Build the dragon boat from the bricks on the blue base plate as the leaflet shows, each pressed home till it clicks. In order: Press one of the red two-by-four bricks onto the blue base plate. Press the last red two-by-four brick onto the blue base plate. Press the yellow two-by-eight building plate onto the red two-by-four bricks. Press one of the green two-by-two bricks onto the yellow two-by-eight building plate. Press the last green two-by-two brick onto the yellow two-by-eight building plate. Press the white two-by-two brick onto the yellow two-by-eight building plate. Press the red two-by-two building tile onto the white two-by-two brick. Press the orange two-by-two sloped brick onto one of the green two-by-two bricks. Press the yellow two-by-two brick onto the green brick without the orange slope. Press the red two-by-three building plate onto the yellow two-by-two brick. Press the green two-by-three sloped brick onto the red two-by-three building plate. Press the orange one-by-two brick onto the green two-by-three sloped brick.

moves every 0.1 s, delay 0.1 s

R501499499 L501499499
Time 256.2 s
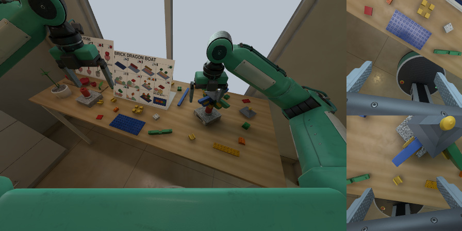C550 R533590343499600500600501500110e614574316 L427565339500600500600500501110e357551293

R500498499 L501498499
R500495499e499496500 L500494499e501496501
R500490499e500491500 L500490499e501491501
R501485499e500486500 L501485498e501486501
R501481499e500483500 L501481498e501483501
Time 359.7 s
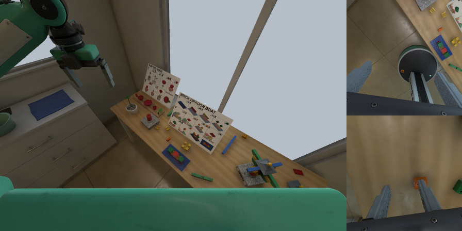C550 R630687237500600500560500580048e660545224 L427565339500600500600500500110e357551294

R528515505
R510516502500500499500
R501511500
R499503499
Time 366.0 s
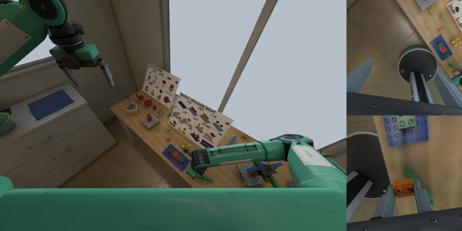C550 R526683294500600500567500574031e618610297 L427565339500600500600500501110e357551293

R463499541
R464499540
R464499541
R465500540e461497519
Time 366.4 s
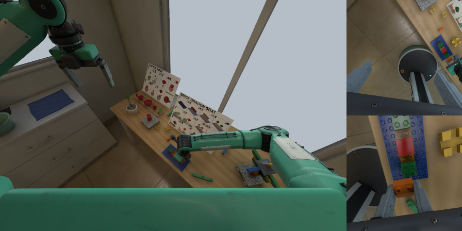C550 R509683314500600500567500574031e598611309 L427565339500600500600500501110e357550293

R466503539500501500500
R470507534
R481512521
R493514509
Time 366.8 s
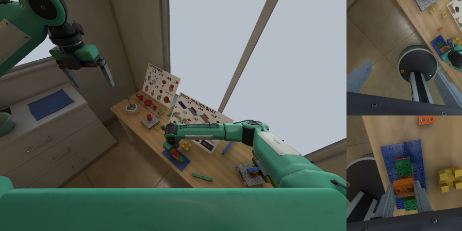C550 R496685328501600499568500574031e586611313 L427566338500600500600500501110e357551293

R500510500501500501500
hold
hold
hold
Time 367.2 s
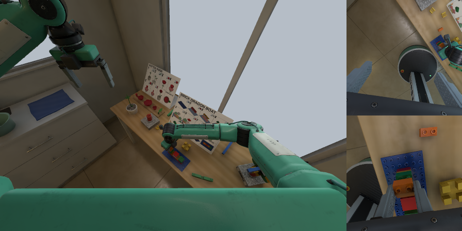C550 R494689331500600500568500574031e583612313 L428566338500600500600500500110e357550293

hold
hold
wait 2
R502499499
R503499499
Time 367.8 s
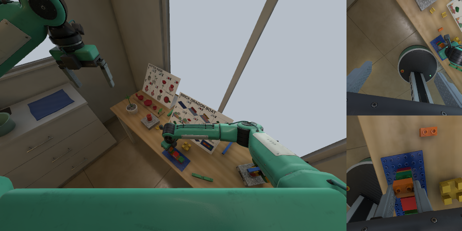C550 R494689331500600500568500573031e583612313 L427566338500600500600500501110e357551293

hold
hold
hold
R500503499
R500506499
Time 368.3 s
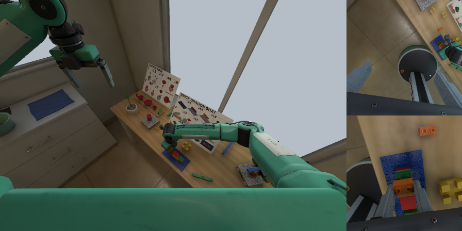C550 R494689331500600500568500573031e584612313 L427566338500600500600500500110e357551293

R501507499501500500500
R501506500
R500505500
R500503500
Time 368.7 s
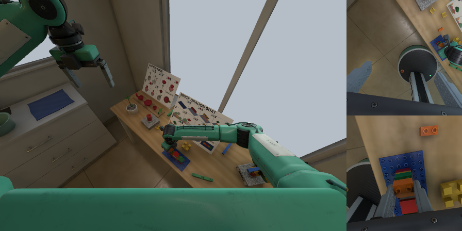C550 R494692331500600500568500573031e583614312 L427566338500600500600500501110e357551293

R501501499
R502500498
R502502498
R501505499
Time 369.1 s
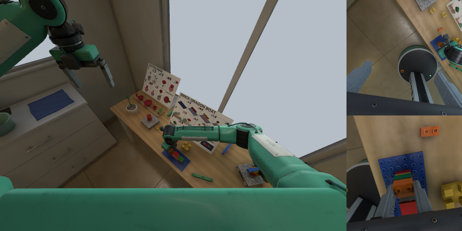C550 R494693331500600501568500573031e583614312 L427566338500600500600500501110e357551293

R501507499
R501507499
R501505499
hold
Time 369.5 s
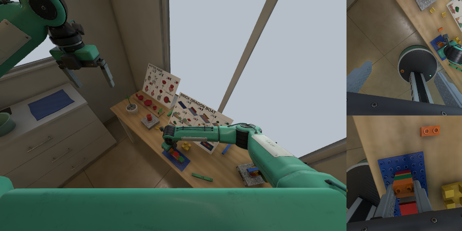C550 R494694331500600501568499574031e583615312 L427566339500600500600500500110e357551294

hold
R501503499
R501500499500500500517
hold
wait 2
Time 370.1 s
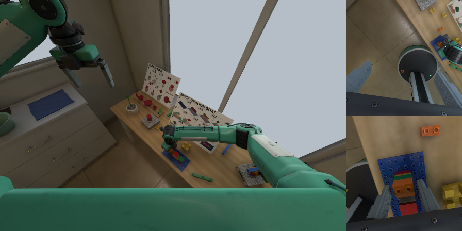C550 R494694331500600500568500574048e583615312 L427566339500600500600500501110e357551293

hold
hold
hold
R501490499
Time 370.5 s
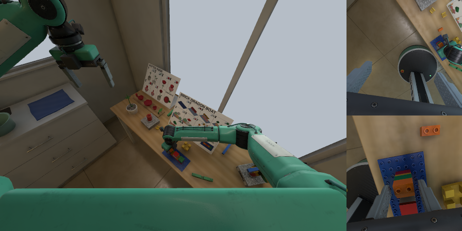C550 R494694331500600500568499574048e583615312 L427566338500600500600500500110e357551293

R502479499e505490506
R512470497e516485506
R526469494e529483502
R540476490e541485495
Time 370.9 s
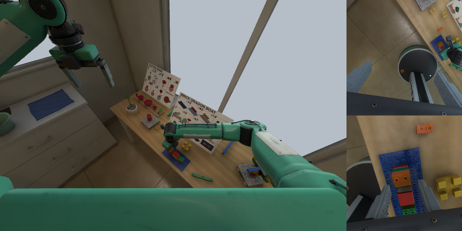C550 R500684330500600501568499574048e590609313 L428566338500600500600500501110e358550293

R550487487e548488488
R555492486e551488483
R555493486e550486480
R555493486e550484477
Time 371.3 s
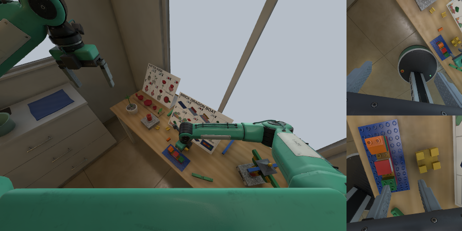C550 R521679325500600501568500573048e611603306 L427565338500600500600500500110e357550293

R555493486
R555492486
R555492486
R555493488
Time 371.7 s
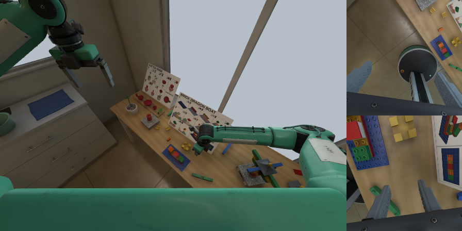C550 R541676320500600501568500573048e626598297 L427565338500600500600500500110e357550293

R556493491e540474465
R555492495e535472466
R555491500
R554492506
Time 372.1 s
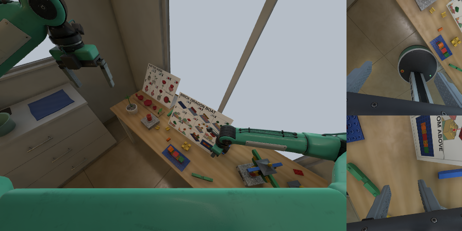C550 R565673317500600500568500573048e643588282 L427565339500600500600500500110e357551293

R555492512
R552492517
R550491521500501500500
R548491526
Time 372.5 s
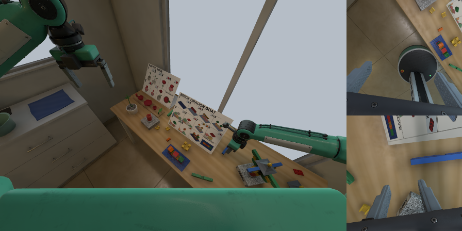C550 R590670325500600500568500573048e654576267 L427566339500600500600500500110e357551293

R546492530
R544492533
R543492534e499494506
R542492534500500500500e497495511
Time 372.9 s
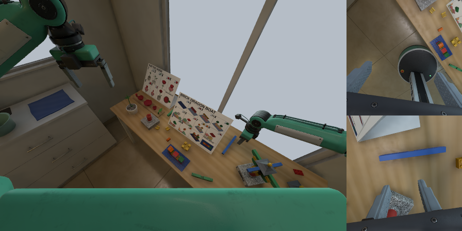C550 R607667337500600500568500573048e655574265 L427566339500600500600500500110e357551293

R543492534
R543494533
R543497534
R541505533
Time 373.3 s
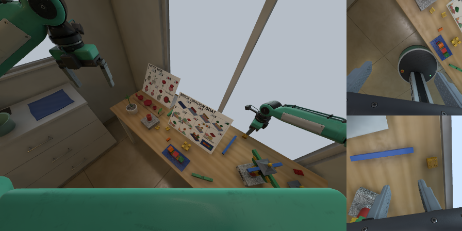C550 R626665351499600500568500573048e654572268 L427565339500600500600500500110e357550293

R539514531
R529530523
R518543515500501499500
R509550507
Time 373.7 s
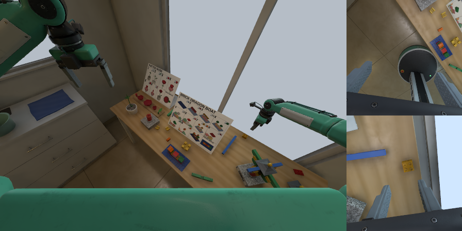C550 R641676364499600500569501573048e647580279 L427565339500600500600500500110e357550293

R502548501e482524518
R499538498e485518513
R498525498
R499511498
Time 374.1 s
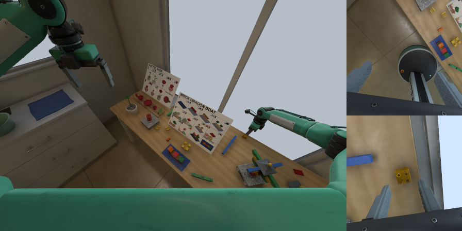C550 R642692365500600500569500572048e642587284 L427565338500600500600500501110e357551293

R499503499
hold
R499499499
hold
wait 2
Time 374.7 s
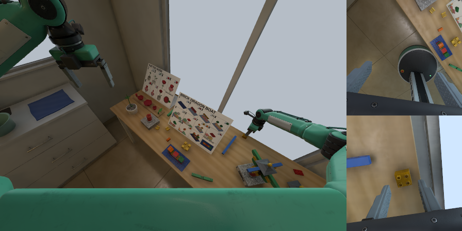C550 R642694365500600500569500572048e641589285 L427565338500600500600500501110e357551293

hold
hold
R498498499
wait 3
R500505498500498500500
R500512498500497500500
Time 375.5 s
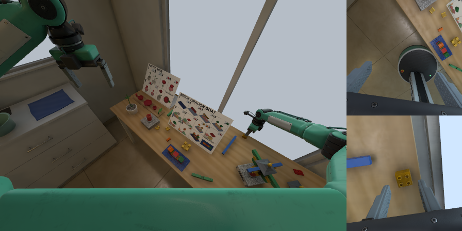C550 R642694365500600500569500573048e641589285 L427565338500600500600500500110e357551293

R500520498500496500500
R500523498500496500500
R499520498
R499514499
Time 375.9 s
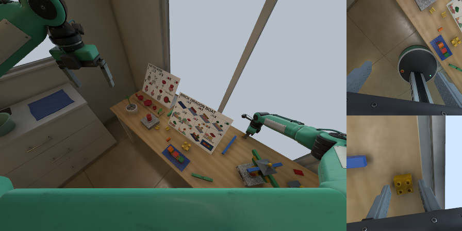C550 R642704364500600499565500576048e636595287 L427565338500600500600500500110e357551293

R500508499
R500504499
hold
R499500499
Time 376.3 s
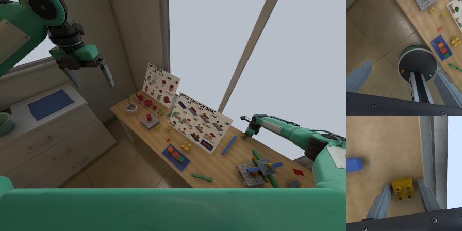C550 R642707364500600500565500576048e635597288 L427565338500600500600500500110e357551293

R500499499500500500460
R500499499500500500460
R500498499500500500465
hold
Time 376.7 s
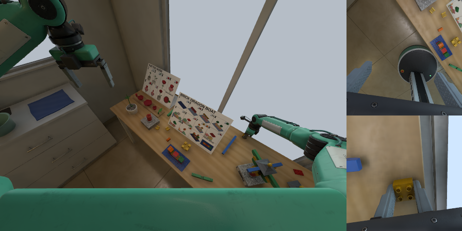C550 R642707364500600500565500576031e635597288 L427565338500600500600500501110e357551293

hold
R499499499
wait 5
R500489499
R500477498
R499463498e516477493
